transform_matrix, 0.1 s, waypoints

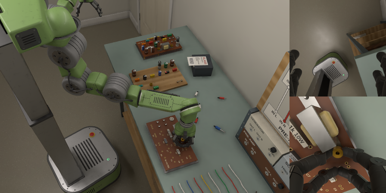R 384 -571 44, -5 -6 -100, 73 -69 0, 12, tips 18 -14 146, 18 14 146, -18 6 143, -18 -6 143. L 441 446 191, 0 0 -100, 80 -60 0, 126, tips 18 74 147, 18 -74 147, -18 -74 147, -18 74 147. Base. Camera -103 -962 1124, 36 52 -77, 82 -58 -1
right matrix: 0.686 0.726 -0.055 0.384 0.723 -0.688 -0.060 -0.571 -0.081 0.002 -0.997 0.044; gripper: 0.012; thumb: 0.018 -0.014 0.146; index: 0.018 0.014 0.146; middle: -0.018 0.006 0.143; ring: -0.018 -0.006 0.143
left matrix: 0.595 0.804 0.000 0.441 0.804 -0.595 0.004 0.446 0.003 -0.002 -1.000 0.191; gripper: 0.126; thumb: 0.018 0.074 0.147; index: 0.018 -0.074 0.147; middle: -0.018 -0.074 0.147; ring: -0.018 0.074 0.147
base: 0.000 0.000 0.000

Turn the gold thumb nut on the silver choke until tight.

right matrix: 0.475 0.879 -0.039 0.388 0.876 -0.477 -0.073 -0.574 -0.082 0.001 -0.997 0.045; gripper: 0.019; thumb: 0.018 -0.016 0.146; index: 0.018 0.018 0.146; middle: -0.018 0.008 0.143; ring: -0.018 -0.009 0.143
left matrix: 0.595 0.804 0.000 0.441 0.804 -0.595 0.003 0.447 0.002 -0.001 -1.000 0.190
base: 0.001 0.000 0.000
